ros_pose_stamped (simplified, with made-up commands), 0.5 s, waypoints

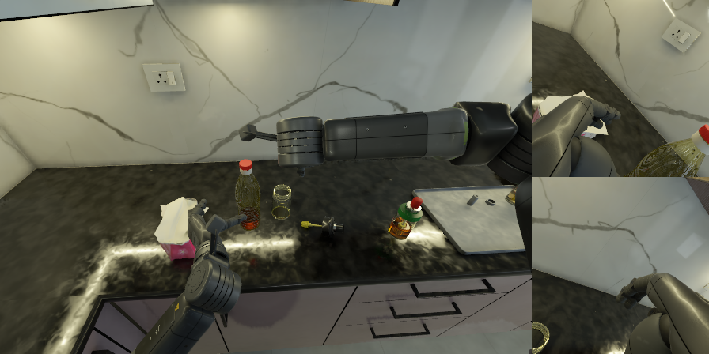R 523 -129 306, 34 -16 -93, 84 -39 37, 71, tips 15 4 124, 23 90 126, 6 90 125, -10 40 66, -21 40 59. L 462 89 193, 85 -40 -34, -42 -91 0, 96, tips 15 13 123, 21 -104 125, 4 -106 125, -12 -107 121, -28 -105 102. Base. Head -3 40. Camera 77 -5 624, 76 -4 -64, -5 -100 0
right_pose: {position: {x: 0.5233, y: -0.1287, z: 0.3064}, orientation: {x: 0.827, y: 0.529, z: 0.102, w: 0.160}}
right_gripper: {position: 0.0706}
right_thumb: {thumb_x: 0.0145, thumb_y: 0.0042, thumb_z: 0.1244}
right_index: {index_x: 0.0233, index_y: 0.0898, index_z: 0.1257}
right_middle: {middle_x: 0.0064, middle_y: 0.0898, middle_z: 0.1249}
right_ring: {ring_x: -0.0097, ring_y: 0.0402, ring_z: 0.0661}
right_little: {little_x: -0.0211, little_y: 0.0395, little_z: 0.0590}
left_pose: {position: {x: 0.4619, y: 0.0887, z: 0.1930}, orientation: {x: 0.800, y: -0.178, z: 0.559, w: 0.124}}
left_gripper: {position: 0.0960}
left_thumb: {thumb_x: 0.0146, thumb_y: 0.0127, thumb_z: 0.1227}
left_index: {index_x: 0.0210, index_y: -0.1043, index_z: 0.1247}
left_middle: {middle_x: 0.0037, middle_y: -0.1061, middle_z: 0.1250}
left_ring: {ring_x: -0.0124, ring_y: -0.1070, ring_z: 0.1215}
left_little: {little_x: -0.0283, little_y: -0.1047, little_z: 0.1020}
base: {forward: 0.0000, left: 0.0000, turn_left: 0.000}
head: {pan: -0.052, tilt: 0.697}

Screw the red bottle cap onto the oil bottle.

finished: true
